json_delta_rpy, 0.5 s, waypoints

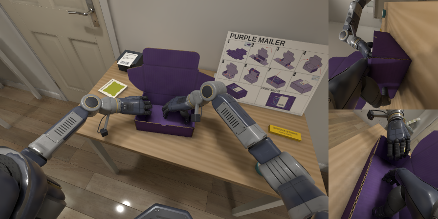R 513 51 796, 1 1 -100, 15 99 1, 78, tips 15 0 124, 20 92 125, 4 94 124, -12 94 122, -28 95 107. L 526 195 819, 70 -19 -69, 5 98 -21, 14, tips 16 -23 107, 23 -53 110, 4 -51 117, -10 -49 113, -28 -57 109. Base. Head 12 52. Camera 102 17 1386, 60 13 -79, 21 -98 0

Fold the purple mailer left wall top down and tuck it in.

{"right": {"position": {"x": -1.5, "y": -1.8, "z": -9.9}, "rotation": {"roll": -0.5, "pitch": 0.5, "yaw": 0.1}, "grip": 0.78, "thumb": {"thumb_x": 0.4, "thumb_y": 2.2, "thumb_z": 0.8}, "index": {"index_x": 0.3, "index_y": 0.6, "index_z": 0.8}, "middle": {"middle_x": 0.2, "middle_y": -1.4, "middle_z": 0.6}, "ring": {"ring_x": 0.0, "ring_y": 0.1, "ring_z": 0.0}, "little": {"little_x": 0.1, "little_y": 0.3, "little_z": 0.4}}, "left": {"position": {"x": 1.7, "y": -0.6, "z": -29.4}, "rotation": {"roll": 5.3, "pitch": 1.2, "yaw": 4.8}, "grip": 0.00, "thumb": {"thumb_x": 1.5, "thumb_y": -3.7, "thumb_z": -1.3}, "index": {"index_x": -2.0, "index_y": 6.6, "index_z": -3.8}, "middle": {"middle_x": 1.1, "middle_y": 10.0, "middle_z": -6.5}, "ring": {"ring_x": -0.7, "ring_y": 7.1, "ring_z": -4.6}, "little": {"little_x": 0.1, "little_y": 0.1, "little_z": 0.0}}, "base": {"forward": -0.1, "left": 0.0, "turn_left": 0.0}}
